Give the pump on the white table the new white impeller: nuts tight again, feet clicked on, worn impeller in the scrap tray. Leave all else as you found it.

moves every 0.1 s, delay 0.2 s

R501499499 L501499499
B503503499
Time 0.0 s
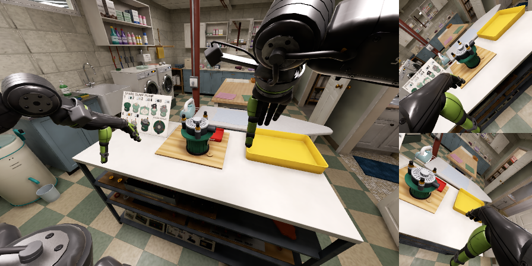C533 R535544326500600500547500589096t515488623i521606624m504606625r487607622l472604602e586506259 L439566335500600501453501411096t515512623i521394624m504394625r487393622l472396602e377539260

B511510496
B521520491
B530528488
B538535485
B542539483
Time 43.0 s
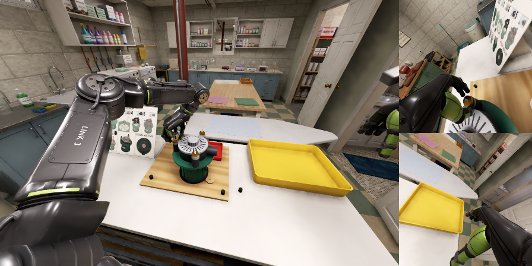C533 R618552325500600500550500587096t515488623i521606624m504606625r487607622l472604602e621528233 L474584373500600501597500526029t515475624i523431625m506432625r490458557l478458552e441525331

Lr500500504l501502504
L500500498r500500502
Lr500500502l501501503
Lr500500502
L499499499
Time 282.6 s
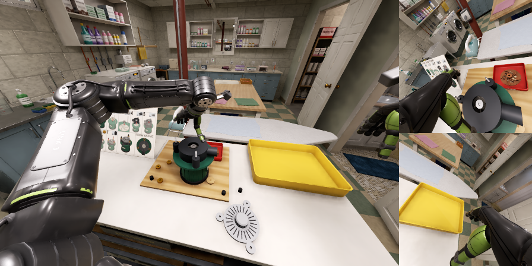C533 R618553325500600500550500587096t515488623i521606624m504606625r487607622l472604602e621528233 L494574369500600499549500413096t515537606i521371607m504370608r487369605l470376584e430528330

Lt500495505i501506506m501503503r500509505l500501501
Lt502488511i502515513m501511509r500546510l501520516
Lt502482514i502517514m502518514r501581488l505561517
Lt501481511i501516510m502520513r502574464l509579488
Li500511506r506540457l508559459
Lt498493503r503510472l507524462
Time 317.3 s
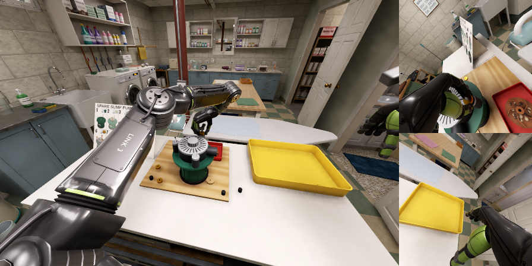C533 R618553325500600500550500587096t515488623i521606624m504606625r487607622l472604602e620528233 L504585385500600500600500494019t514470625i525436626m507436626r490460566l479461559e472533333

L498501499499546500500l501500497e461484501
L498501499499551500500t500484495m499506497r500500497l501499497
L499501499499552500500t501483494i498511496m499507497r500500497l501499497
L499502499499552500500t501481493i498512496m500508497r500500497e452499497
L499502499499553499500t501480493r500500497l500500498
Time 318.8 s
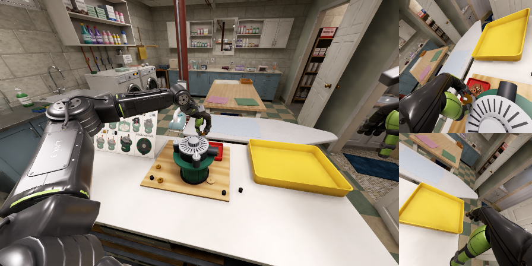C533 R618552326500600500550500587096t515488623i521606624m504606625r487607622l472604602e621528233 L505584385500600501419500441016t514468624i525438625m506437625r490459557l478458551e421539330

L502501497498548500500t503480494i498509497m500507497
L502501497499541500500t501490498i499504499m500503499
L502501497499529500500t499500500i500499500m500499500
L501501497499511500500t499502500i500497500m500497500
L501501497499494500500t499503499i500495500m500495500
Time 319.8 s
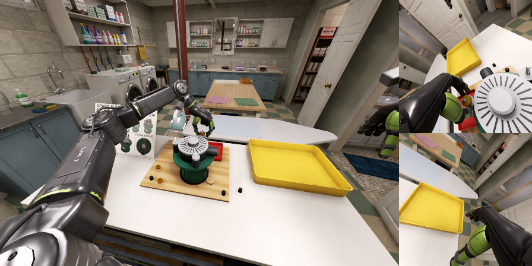C533 R618553325500600500550500587096t515488623i521606624m504606625r487607622l472604602e621528232 L505586385499600500400499496031t514477624i525431625m506431625r490459558l478459553e429550334

L500500496500456500500t507502501r500500504l500500503
L500501496500456500500t508504502r500500502
L500501498500454500500t506503501r500500502e511485502
L500501500500453501500l500500501
L500501500501451501500
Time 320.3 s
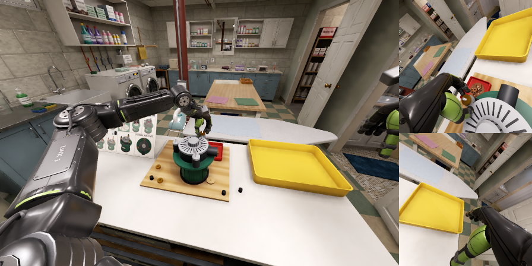C533 R618552325500600500550500587096t515488623i521606624m504606625r487607622l472604602e621528233 L505585385500600500430500429032t514476624i524429625m506430625r490460565l479461558e421543330

L500501500501449501500e538487509
L500500500501447501500t501500500
L499500500501446502500
L499500499500447502500t500499500e553495506
L499499499500447501500t499499500e554491501
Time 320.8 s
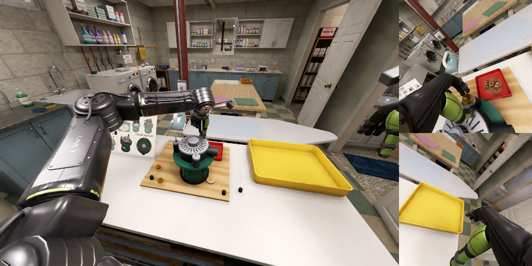C533 R618552326500600500550500587096t515488623i521606624m504606625r487607622l472604602e621528233 L505585385501600500524499403034t517479625i524429625m506430625r490460566l478461559e437536334

L499497499501447501500t498499500e557490497
L499496498501447501500e557494493
L499496498501456501500t499488500i500511500m500512500e549503494
L500497499501471500500t499487500e534508496
L499500499500484500500t499491500i500508500m500504500
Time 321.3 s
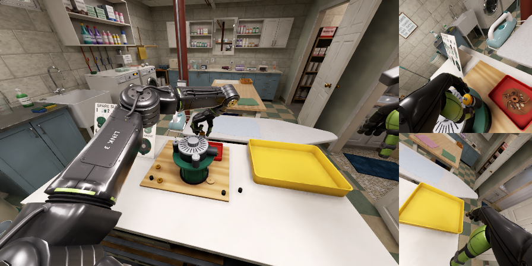C533 R618553325500600500550500587096t515488623i521606624m504606625r487607622l472604602e621528233 L504585385500600500595500468033t516478625i524429625m506430625r490460566l478461559e464532334

L499500499500494500500t500495498i499501499m500501498r500500499
Lt502487495i499504498m500505496r500500497l501500498
Lt503480492i498508496m500510495
Li499509497m500509496r500500497l501500497
Lt503481493i498511497m499511496r500500497
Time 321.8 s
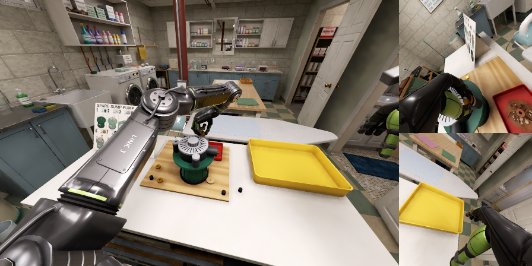C533 R618552325500600500550500587096t515488623i521606624m504606625r487607622l472604602e621528233 L505585385500600500600500497018t514469624i524435625m506436625r490460565l479461559e473534333

Lr500500497l500500498
L497498499r500500497l500500498
hold
Lt504480493m500509497r500499497l500499498
hold
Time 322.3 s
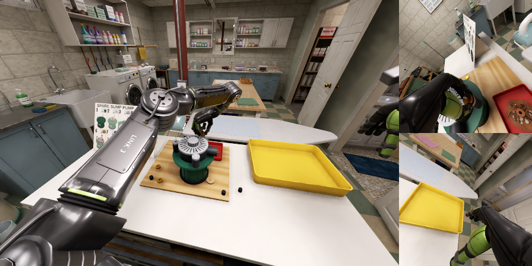C533 R618552325500600500550500587096t515488623i521606624m504606625r487607622l472604602e620528233 L505585385500600500600500496016t514469624i523436625m505438625r490460561l479461555e473534333

hold
L498499499500507500500r499499498l500499498
L498499499499516500500
L497500499499531500500e473487501
L497500499499545499500t501479493m501507497r500498499l500499499
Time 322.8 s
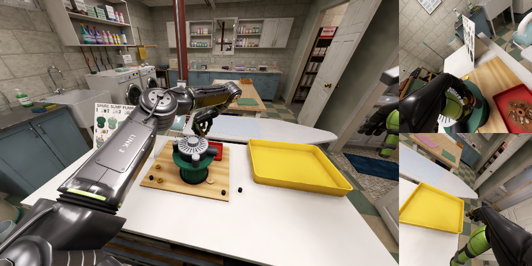C533 R618552325500600500550500587096t515488623i521606624m504606625r487607622l472604602e620528232 L504585385500600500600500492016t516469624i523436625m505439625r490459557l479459552e471533333

L498501499499551499500e454486499
L498501499499552500500
L499501499499552500500
L499502499499552499500e452504496
L500502499499553499500
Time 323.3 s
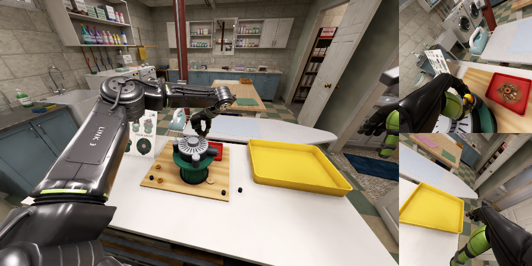C533 R618553325500600500550500587096t515488623i521606624m504606625r487607622l472604602e621528233 L504585385500600500563500423016t517469624i523436625m506439625r490457556l478458551e450527333

L500503498499552499500t500480493
L500503498499549499500e465516494
L501503498499547500500
L501503497499544500500
L501503497499542499500
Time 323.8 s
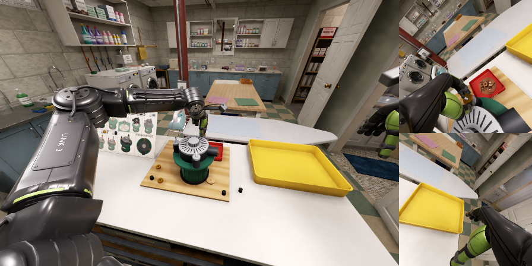C533 R618553326500600500550500587096t515488623i521606624m504606625r487607622l472604602e621528233 L505584385500600500471500404016t516468624i523436625m507438625r490457556l478458551e426532330

L501503498499541500500
L501502497499542500500e506525509
L502502497498543500500e517532514
L502502497498545500500
L501502497498548500500t502481494i499510497
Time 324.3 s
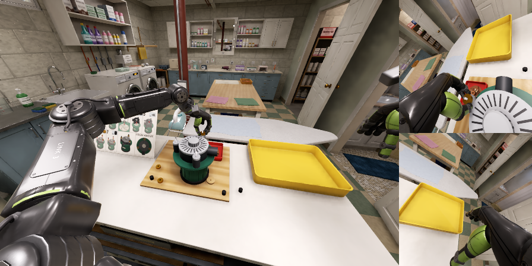C533 R618552326500600500550500587096t515488623i521606624m504606625r487607622l472604602e621528233 L504584386500600501411500455017t514468624i523436625m506437625r490457556l478458551e421542330

L501501497498542500500t501491498i500505499m500504499
L502501496499529500500t500501500i500499500m500499500
L501501496499511501500t500502500i499497500m500497500
L500501496499494501500t500503499i499495500m500495500
L500501497499477500500t500505499i500494500m500492500r500502502l500501502
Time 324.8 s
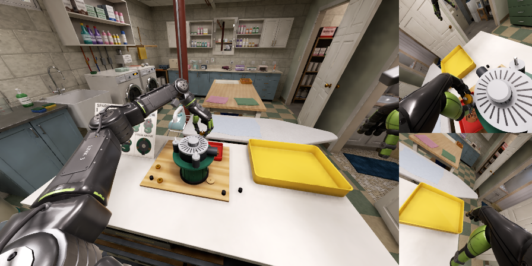C533 R618553325500600500550500587096t515488623i521606624m504606625r487607622l472604602e621528232 L504585385501600501404501528018t515471624i524437625m506438625r490457556l478458551e436549336

L499500498499461500500t501505500r500501504l500501503
L499499498500454500500r500503505l501502506e467492488
L500499498501454500500m500499500r500501506l501501503
L501500497500456499500t504502501r500500504
L501500496500456499500t507504501r500500504l500500502
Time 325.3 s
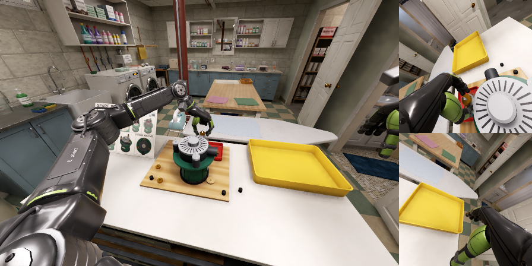C533 R618552325500600500550500587096t515488623i521606624m504606625r487607622l472604602e621528232 L504585385499600500402499479031t511476624i523430625m506429625r490459560l478459554e425548333

L500501495499456500500t509506502r500500502
L500501497500455501500t507506501r500500502e512487503
L500502499500453501500t505504501l500500502
L500501501500451501500r500500501e530485508
L500501501500449501500t502501501
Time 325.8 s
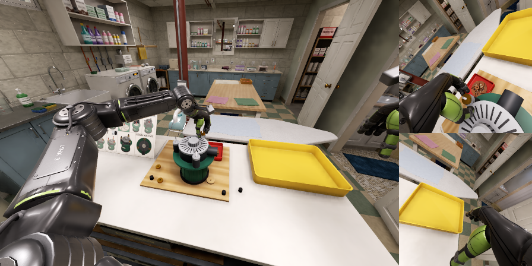C533 R618552325500600500550500587096t515488623i521606624m504606625r487607622l472604602e621528233 L505585385500600500450500413033t516477624i523430625m507429625r490460565l478460558e422542331

L500501500501447502500l501501501
L499500499501447502500t500499500e550491508
L499500499501447502500t499498500
L499500499501446502500t499498500e555494502
L499499499500447501500t498498499e557489497
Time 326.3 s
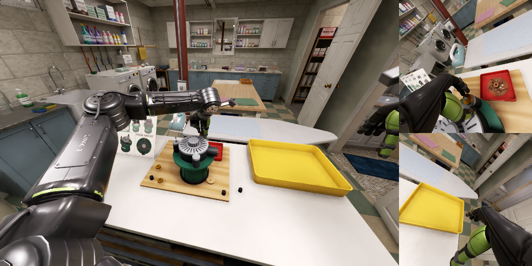C533 R618553326500600500550500587096t515488623i521606624m504606625r487607622l472604602e621528233 L505585385501600499542499409036t517480625i523430625m507429625r490460566l479461560e441535335

L499496499501447501500e557492492
L499496498501456500500t499487499i500511500m500511500e547504495
L500497498501470500500t499489500e533509496
Lt499490500i500510500m500510500
L498500499500505500500t501497499i500500499m500500499l500500499
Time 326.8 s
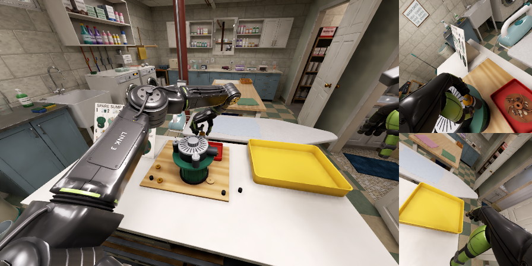C533 R618553325500600500550500587096t515488623i521606624m504606625r487607622l472604602e620528233 L504585385500600500598500482028t516475624i523432625m507431625r490460566l479461560e468533334

L498501499499523500500t502488496i499503498m499503497r500500497l500500498
L498501499499540500500t503480493i498507497m499506496l501500497e467485501
L498501499499549500500i499508497r500500497
L497501499499552500500t501480493i499512496m500508497r500500497l501499497
L498501499499553500500t500481494r500500497e452495497
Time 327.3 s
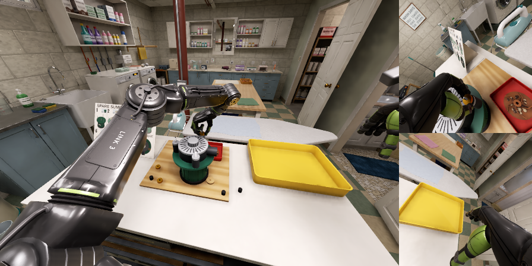C533 R618553325500600500550500587096t515488623i521606624m504606625r487607622l472604602e620528233 L504585385500600500596500471018t516470624i524436625m506437624r490460564l479461558e463530334

L498501499499552500500i498512497r500500497l500500498
L499502499499552499500r500500497l500500498
L499502499499553499500e454511494
L500502498499552500500r500499497l500499498
L500503498499548500500
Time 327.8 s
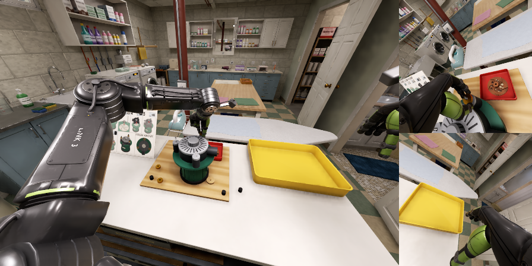C533 R618552325500600500550500587096t515488623i521606624m504606625r487607622l472604602e621528233 L504585385500600500519500402017t516469624i524436625m506438624r490460560l479460554e437528332

L500503498499546499500
L500503498499543499500r499499499l500499499
L500503498500541499500e493515501
L501502498500541500500e501519505
L501502498499543500500r500498499e509530510
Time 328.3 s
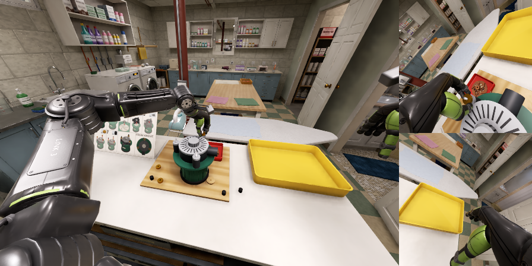C533 R618553326500600500550500587096t515488623i521606624m504606625r487607622l472604602e621528233 L505585385500600500435500424017t515469624i523436625m506438624r490459557l479459552e422537329

L501502498499545500500e520532514
L501502498499547500500
L501501497499546500500t502486496i499508498m500505499
L501501497499536500500t500496499i500502500m500501500r500501500
L501501497499523500500t500501500i500498500m500498500
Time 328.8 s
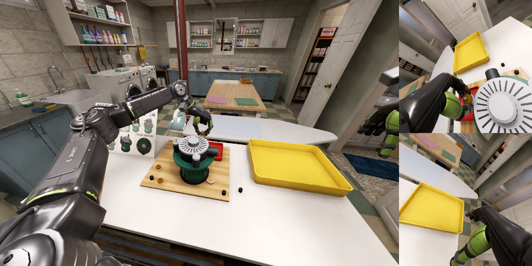C533 R618552325500600500550500587096t515488623i521606624m504606625r487607622l472604602e621528233 L504585386500600500400500496017t515469624i523437625m506438624r490457556l478458551e428548334

L500501497499511500500t500503500i500496500m500496500
Lt500504500i500494500m500494500
Lt500506500i500494500m500493501r500501502l501502503
L500499498t500504500r500502506l501502505
Lr500501505l501502505
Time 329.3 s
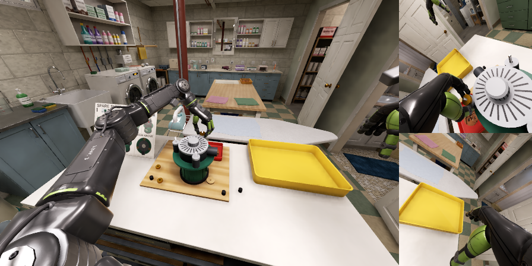C533 R618552325500600500550500587096t515488623i521606624m504606625r487607622l472604602e621528232 L504585385501600500406501533025t515473624i524433625m506434624r490458556l478458551e439550337

Ll500501502
L501499499r500500502l500500502
Lr500500502l500500502
Lr500500502
Lr500500502l500500502
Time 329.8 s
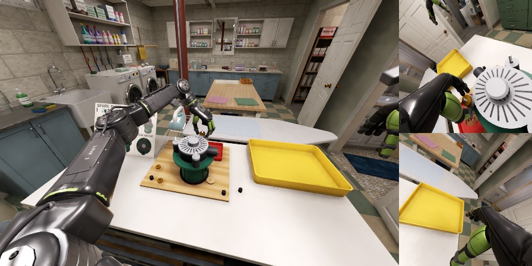C533 R618552325500600500550500587096t515488623i521606624m504606625r487607622l472604602e621528232 L505585385501600499406501533033t514477624i523429625m506429625r490459562l479461556e439550337

Lr500500502
Lr500500502
L500499498501495500500
L500499498501488500500
L499499498500476500500
L499499498500461500500e466495490
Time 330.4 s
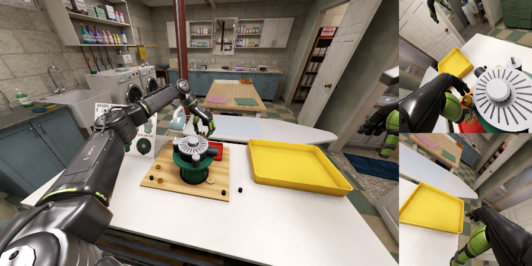C533 R618553325500600500550500587096t515488623i521606624m504606625r487607622l472604602e621528232 L505585385500600500404500528033t514477624i523429625m506429625r490459566l478461559e438550337

L499500498500454500500
L499499498500454500500t501500500
L500499497500456500500
L502499496501456500500t509502501e492486494
L502500495501456500500t511505502e502484498
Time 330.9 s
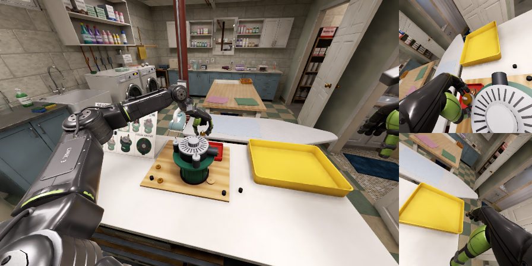C533 R618552325500600500550500587096t515488623i521606624m504606625r487607622l472604602e621528232 L504586385499600500407499463031t508475623i523429625m506429625r490459566l479461559e423547332

L501501495500455500500t512508502
L501501495499454500500t514511503
L501502498500451501500t509508501
L501502500501449501500e539487510
L500501501501447502500t502503500
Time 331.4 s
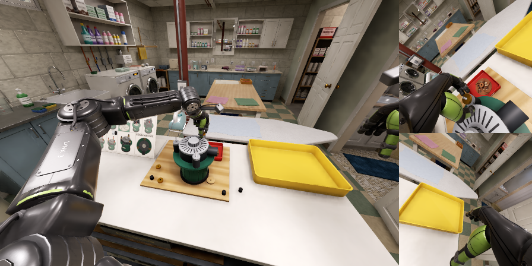C533 R618552325500600500550500587096t515488623i521606624m504606625r487607622l472604602e621528233 L505585385501600499466500406032t518476624i523429625m506429625r490459566l479461559e425540332

L500501500501447502500t501501500
L500500499501447501500t499499500e552497506
L499499499501447501500t496497500e554492501
L498497498500447501500t495496500e557488496
L498496498500447501500t496497500e556492492
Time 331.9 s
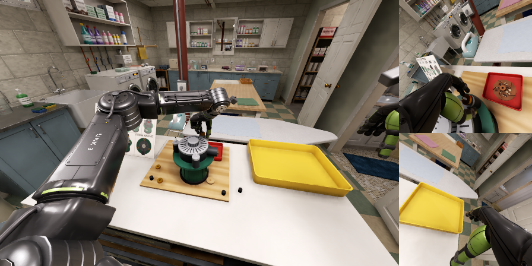C533 R618553325500600500550501587096t515488623i521606624m504606625r487607622l472604602e621528233 L505586385501600500567499426037t520481625i523429625m506429625r490459566l479461559e447536336

L500496498501456501500t498489500i500512500m500512500e548503493
L500497499501470501500t499488500e535508495
Lt500496500i500504500m500502500
L499500499500505500500t500496498i499500498m500500498r500500499l500500499
L499501499500523500500t501492497i499502498m500502497r500500497l501500497
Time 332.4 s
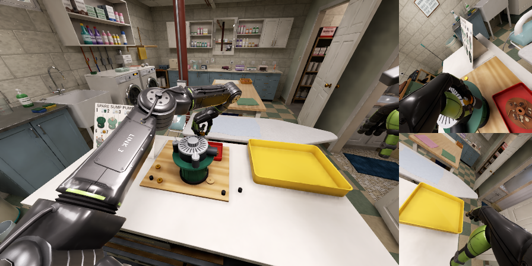C533 R618553325500600500550500587096t515488623i521606624m504606625r487607622l472604602e620528233 L504585385500600500600500492020t515471625i524437626m506437626r490459566l479461559e471534333

L498500499499539500500
L498500499499549499500i500504499m500503499r500500497l501499497e457484500
L498500499499552499500r500500497l501499498
L498500499499552500500m500503500l500500498
L499501499499552500500r500500497l500500498e452501496
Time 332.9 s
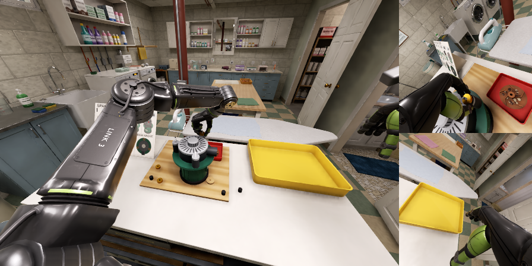C533 R618553325500600500550500587096t515488623i521606624m504606625r487607622l472604602e620528233 L505585385500600500583500444019t516470624i523436625m506436624r490459563l479461556e458528333

L499501499499552499500
L500502498499552499500m500501500r500499497l500499498
L500502498499551499500t496494498i499505499l500499498e460515494
L500502498499548499500
L500503499500545500500t495495499r499499498l500499499
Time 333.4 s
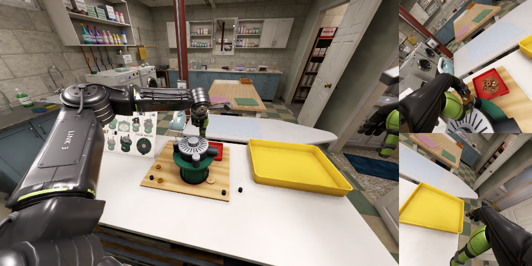C533 R618552326500600500550500587096t515488623i521606624m504606625r487607622l472604602e621528233 L505585385500600500499500400017t520469624i524436625m506437625r490459559l479460553e432530331

L500503499500543500500
L500503499499541499500
L500503499499541499500t498494499i500503500m501503499r500499499
L501502499499542500500e510527510
L501502499499544500500e520532514
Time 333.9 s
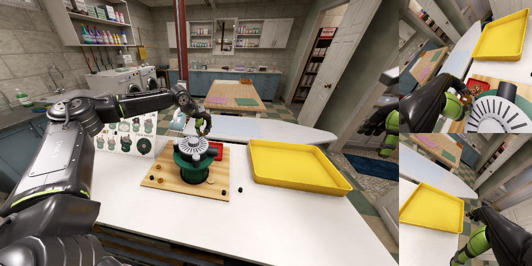C533 R618552326500600500550500587096t515488623i521606624m504606625r487607622l472604602e621528233 L505585385500600500419500441018t515470624i524437625m506436625r490458556l478458551e421539330

L500502499498547500500
L501502499499546500500t499495498i499501499
L501501498499535500500t500499500i500501500m500501500
L501500497499520500500t500501500i500499500m500498500
L500500497499503500500t500503500i500497500m500495500
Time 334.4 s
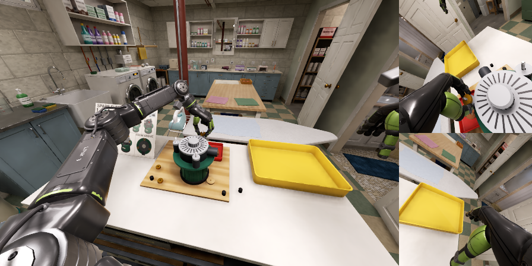C533 R618553326500600500550500587096t515488623i521606624m504606625r487607622l472604602e621528233 L505585385500600501402500519019t516471624i524437625m506437625r490457556l478458551e433550336

L500500498499486500500t499505500i500493500m500494500r500500501
L499501498499468500500t499505500i500493500m500495501r500501502l500502504
L499500498500456500500r500502506l500501503e464494488
L499499498500454500500t500501500r500501504l501501506
L500499497500455499500m500499500l501501504
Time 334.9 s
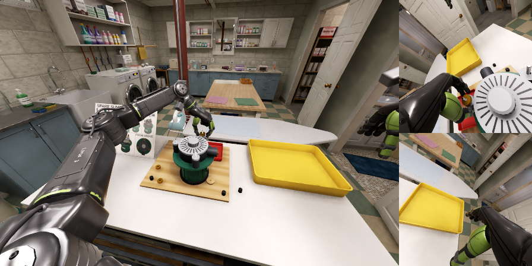C533 R618553325500600500550500587096t515488623i521606624m504606625r487607622l472604602e621528232 L505586385499600500400499497031t514476624i524430625m506430625r490458558l478460553e431551335

L501499496500456499500t506502501r500500502l501501504
L502499494500456500500t511503501l500500502e497485496
L502500494500455501500t513507502r500500502l500500502
L501501495500454501500t514510503r500500502l500500501
L501502496500452501500t513511503r500500502
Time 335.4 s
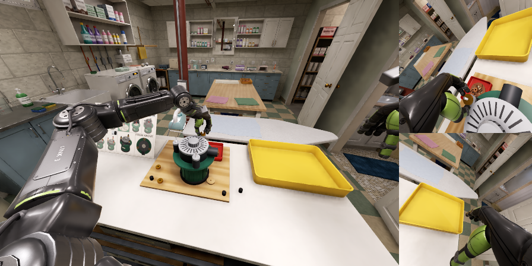C533 R618553325500600500550500587096t515488623i521606624m504606625r487607622l472604602e621528232 L505585385500600500436500423025t508469622i524429625m506429626r490459563l479461559e421544330

L500502500500449501500t508508501r500500502e534487509
L500502501500447501500t505506501
L500502501501447501500t502503500r500501501
L500501500501447501500t499500500e551494507
L500501499501447502500t499498500e554495504
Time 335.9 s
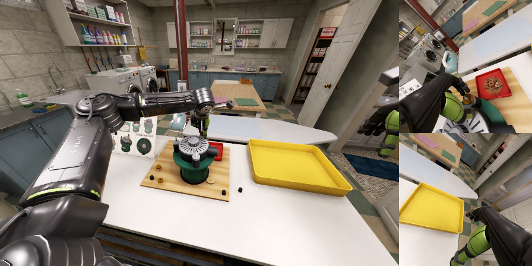C533 R618553326500600500550500587096t515488623i521606624m504606625r487607622l472604602e621528233 L505585385501600499523499403038t521482625i524429625m506429626r490459565l478461560e434537334

L499498498501447502500t496496500e556490499
L498498498500446501500t495496499e558486493
L499495499501449501500t496493499i500506500m500506500
L500495498501462501500t498487500i500512500m500513500
L499499498500478500500i500511500e526507496
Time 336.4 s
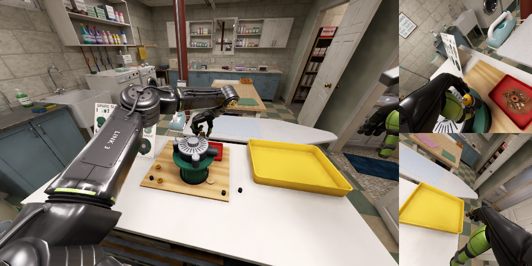C533 R618553325500600500550500587096t515488623i521606624m504606625r487607622l472604602e621528233 L504586385500600500595499467034t517478625i524429625m506429626r490460566l478461560e461532334

L498500499500490500500t499494500i500503500m500506500
L499500499t501497498i499502499m500502498
Lt502492497i499504498m500504497r500499498l500500498
Lt502490497m500505498r500500497l501500497
Lr500500497
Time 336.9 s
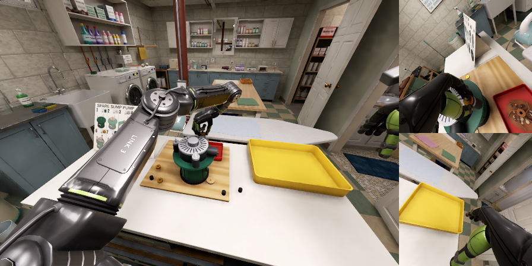C533 R618552325500600500550500587096t515488623i521606624m504606625r487607622l472604602e621528233 L505585385500600499600500497019t515472625i524437626m507438626r490460566l478461560e473534333

Li499505499r500500497l501499497
L499499499501504500500m499505498r500500497
L499500499500511500500
L498500499499523499500r500500497l500500498
L498500499499538499500
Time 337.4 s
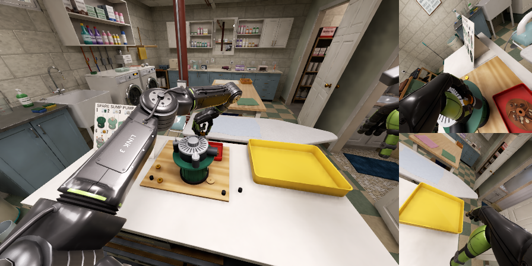C533 R618553325500600500550500587096t515488623i521606624m504606625r487607622l472604602e621528233 L505585385499600500600501494018t515471624i524437626m506438626r490460561l479460555e473534333

L498501499500548500500e458484500
L498501499500551500500t498492498m501503499r500499498l500499498
L499501499499551500500
L499502499499551500500e453500496
L500502499499551499500t497492498r499499499l500499499
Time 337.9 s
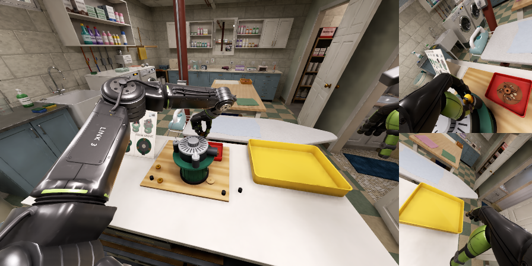C533 R618553325500600500550500587096t515488623i521606624m504606625r487607622l472604602e621528233 L505585385500600500564500423017t518471624i524437626m506440625r490459558l479459552e453527334

L500502498498551499500
L500503498499550500500t494492498m500502500r500499499e460515494
L500503498499549500500
L499503497499547500500t490494498i499506498m500503499r500499499
L498504498499544499500
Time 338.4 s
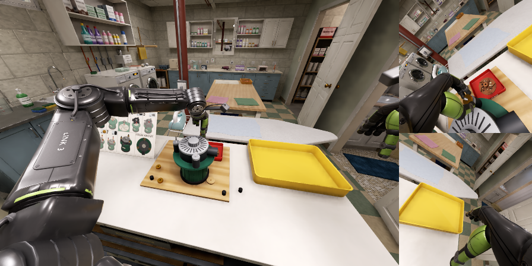C533 R618553326500600500550500587096t515488623i521606624m504606625r487607622l472604602e621528233 L505585385500600500474500403015t522468624i524437626m506439625r490458556l478458551e429531330

L500504498499542499500
L502503498499541500500
L503503497499541500500e509526510
L502503496499538500500e513530511
L500503497499529500500e516522510
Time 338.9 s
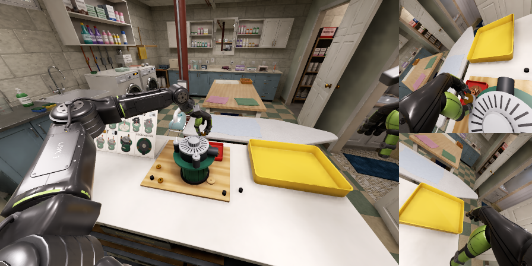C533 R618552326500600500550500587096t515488623i521606624m504606625r487607622l472604602e621528233 L505585385500600501412500452017t515469624i524436626m506439625r490457556l478458551e422540330

L500503497498519500500
L500503497498509500500
hold
hold
L500502496499511501500t495489497
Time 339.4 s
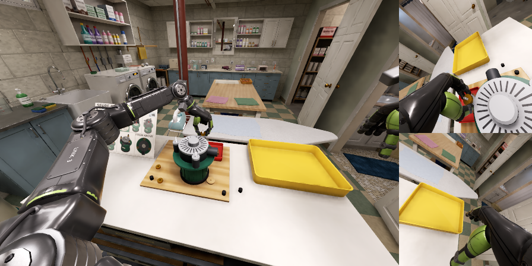C533 R618552325500600500550500587096t515488623i521606624m504606625r487607622l472604602e621528232 L505585385501600501401501488017t516471624i524437625m505440625r490457556l478458551e426549333

L500502496499523501500t496483495i498509498m501505499r500500501
L500502496498530501500t498482494i498510497m501506498
L500501495498530501500t503484495i498512496r500499500
L500501494498519501500
L499501494498507501500i498513496m500503499
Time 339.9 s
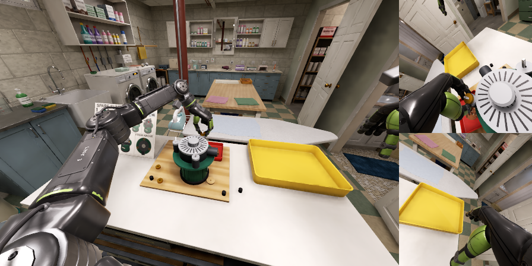C533 R618553325500600500550500587096t515488623i521606624m504606625r487607622l472604602e621528232 L505585386501600501402501521014t512468623i524436626m506442624r490458556l478458551e433550335

Li498512496
hold
Lt501487496i499509497m500502499
Lt500496499i500503499m500501500
Lt500501500i500499500m500499500
L499500495t500503500i500497500m500497500
Lt500505500i500495500m500495500
